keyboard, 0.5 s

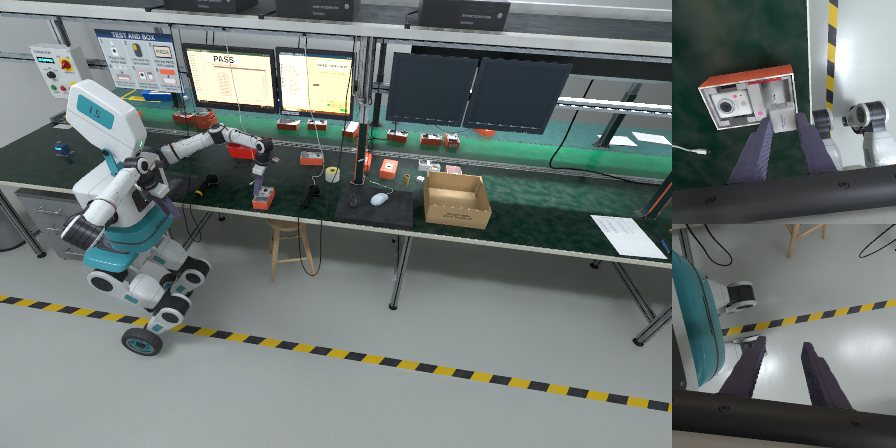R -640 884 1098, 14 97 21, 89 -3 -46, 48. L -364 988 1428, -24 97 3, -13 0 -99, 33. Base. Camera 1838, 2 64 77, 100 -3 0

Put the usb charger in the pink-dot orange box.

L> d1 f6 w10 x9
